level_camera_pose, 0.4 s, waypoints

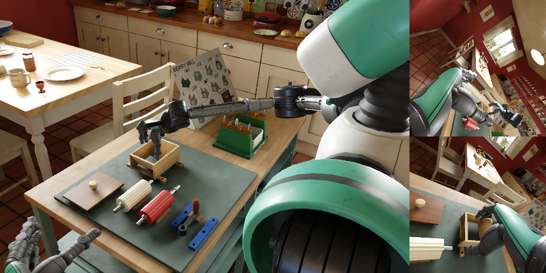R -146 581 862, -13 99 10, -59 -16 79, 70, tips 15 4 125, 23 89 125, 6 89 125, -10 40 66, -22 39 60. L -213 416 364, 22 -8 97, 97 -12 -23, 96, tips 15 12 123, 21 -106 124, 4 -106 125, -13 -107 122, -28 -104 102. Base. Camera 738, 3 52 85, 100 -5 0
R463645466487599510441484579070t500500500i500500500m500500500r500500500l500500500 L447604341522492597597488477096t500500500i500500500m500500500r500500500l500500500 B500500500

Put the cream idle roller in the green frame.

R454665440482598510417480552070r500499501
